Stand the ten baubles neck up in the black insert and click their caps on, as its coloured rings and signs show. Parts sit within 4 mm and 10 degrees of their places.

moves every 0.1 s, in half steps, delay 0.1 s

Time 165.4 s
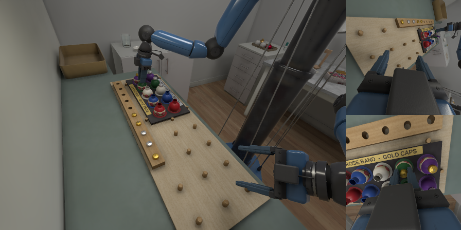C542 R464610440484598492454500589023e552562441 L547589303437558552514443581075e634561335

R500500500
hold
hold
R500498500
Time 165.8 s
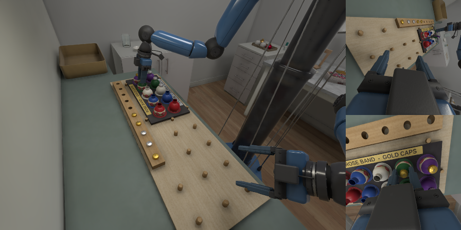C542 R463610440485598492454500589031e552562441 L547589303437558552514443581075e634561335

R492488497
R485478491
R489484494
hold
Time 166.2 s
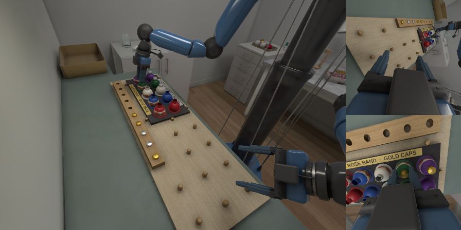C542 R462608439484598492454500589031e550561441 L547589303437558552514443581075e634561335

hold
R500500500500500500483
hold
hold
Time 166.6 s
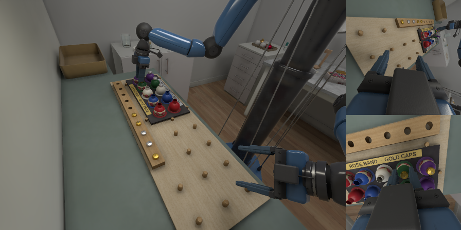C542 R461608439485598492454500589031e549561441 L547589303437558552514443581075e634561335

hold
R500500500
R500506500
R500512500
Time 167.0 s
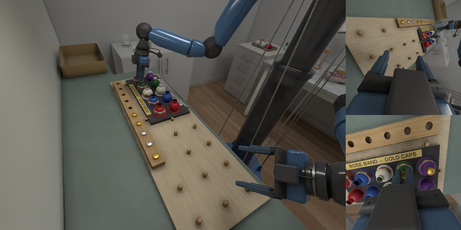C542 R461608439485598492454500589014e549561441 L547589303437558552514443581075e634561335

R502518500
R502524500
R502526500
R502528500
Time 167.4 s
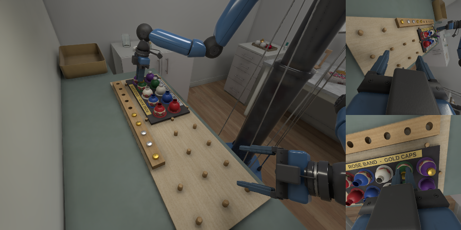C542 R461608439484598492454499589014e549561441 L548588303437558552514443581075e634561335

hold
R502526500
R502518500
R502508500
R502502500
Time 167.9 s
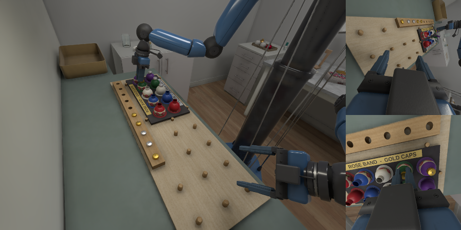C542 R461608439484598492454499589014e549561441 L547589303437558552514443581075e634561335

R500496500500500500517
hold
hold
R502498500
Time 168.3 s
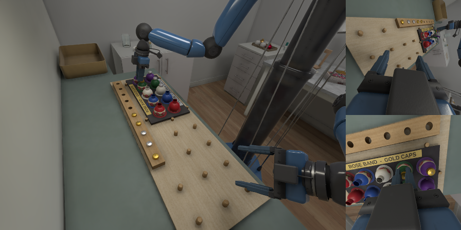C542 R461608439484598492454500589014e549561441 L547589303437558552514443581075e634561335

hold
hold
R502502502
R509510506
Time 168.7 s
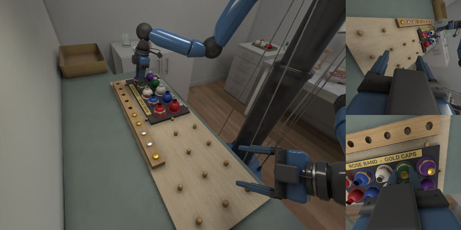C542 R461608439484598492454500589031e550561441 L547589303437558552514443581075e634561335

R515518507
R511512504
R504504503
hold
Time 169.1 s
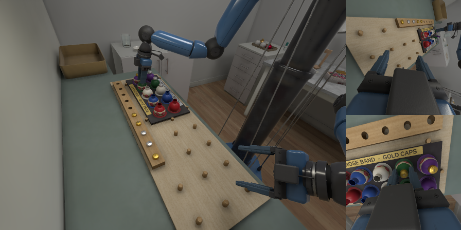C542 R463610440484598492454500589031e552562441 L547589303437558552514443581075e634561335

hold
R500500500500500500469
hold
hold
